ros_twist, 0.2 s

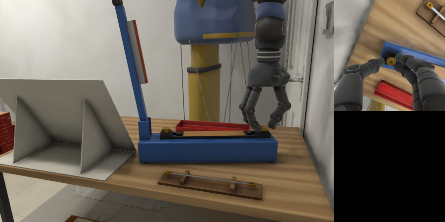R 500 -853 109, 0 0 -100, -71 -70 0, 26, tips 0 -24 176, 15 25 178, -15 24 178. Base. Camera 694 -1597 356, -57 78 -27, 81 58 -4

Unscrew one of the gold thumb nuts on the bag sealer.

twist: {linear: {x: 0.000, y: -0.005, z: -0.003}, angular: {x: 0.00, y: 0.00, z: -0.43}}
gripper: {position: 0.026}
thumb: {thumb_x: 0.000, thumb_y: 0.000, thumb_z: 0.000}
index: {index_x: 0.000, index_y: 0.000, index_z: 0.000}
middle: {middle_x: 0.000, middle_y: 0.000, middle_z: 0.000}
cmd_vel: {linear: {x: 0.000, y: 0.000}, angular: {z: 0.00}}
